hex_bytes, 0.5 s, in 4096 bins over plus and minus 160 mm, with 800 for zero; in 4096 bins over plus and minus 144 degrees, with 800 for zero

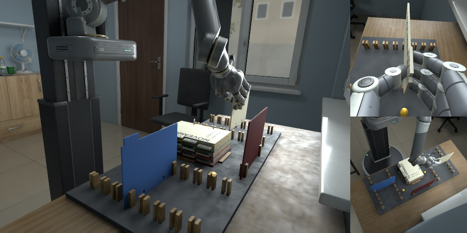R 242 162 870, 47 64 60, 81 -5 -59, 0, tips 0 -13 175, 30 10 177, 0 10 178, -30 9 177. Base. Camera 342, 1 27 96, 100 -4 0

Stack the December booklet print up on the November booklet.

7C37606967E08578A2FFF800800800800800800800800800800800800800800800
